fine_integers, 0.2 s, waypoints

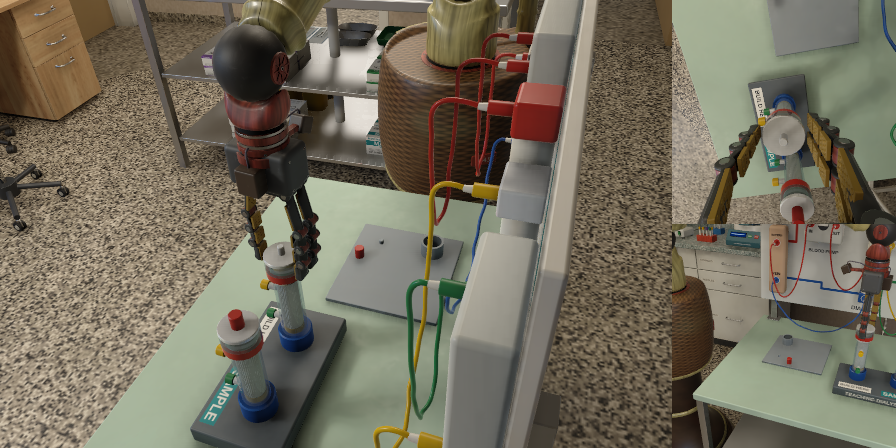R 630 -507 212, 0 -1 -100, 65 76 0, 62. Base. Camera 1240 -523 734, -77 12 -62, 21 97 -8
63000,-50745,21187,10831,29424,-97,6213,0,0,0

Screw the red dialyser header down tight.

62968,-50716,21021,10598,29472,-72,5014,31,-46,10
